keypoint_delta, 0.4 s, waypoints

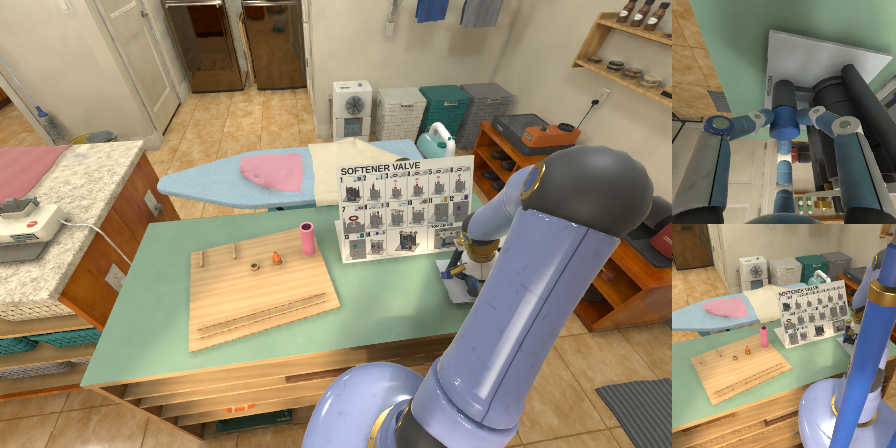R 392 669 438, 37 92 11, 21 -20 96, 30, tips 0 -22 145, 19 12 146, -21 13 146. Base. Camera 750, 0 72 69, 100 0 0

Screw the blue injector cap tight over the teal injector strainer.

R499501499500500493502499502t500497500i503501500m497501500 B500500500
